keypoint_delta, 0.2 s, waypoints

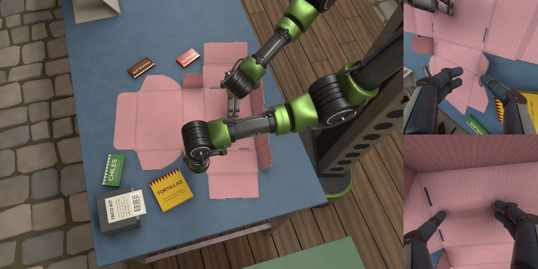R 110 1087 644, 0 100 -1, 3 -1 -100, 87, tips 0 -54 145, 12 50 146, -12 51 146. L -19 1005 422, -7 82 56, 10 57 -82, 31, tips 0 26 147, 12 -22 146, -12 -22 146. Base. Camera 1105, 0 90 43, 100 0 0

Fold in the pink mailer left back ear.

R501510501500499498500501507t500502501i500501501m500500501 L500519462502503498501497505t500501500i500500500 B500500500
